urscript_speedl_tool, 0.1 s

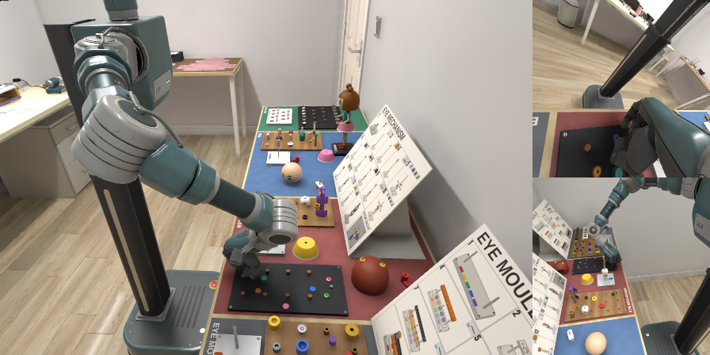R -78 599 557, 0 100 0, -76 0 65, 9, tips 17 30 106, 17 64 108, 7 44 74, -10 40 66, -22 39 59. Base. Camera 615, -2 52 85, 100 4 0

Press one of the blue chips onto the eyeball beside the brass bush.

speedl(in_tool([-0.005, -0.003, 0.038, 0.00, 0.00, 0.00]), a=5)
rq_move(232)
set_thumb([0.000, 0.000, 0.000])
set_index([0.000, 0.000, 0.000])
set_middle([0.000, 0.000, 0.000])
set_ring([0.000, 0.000, 0.000])
set_little([0.000, 0.000, 0.000])
set_base([0.000, 0.000, 0.00])
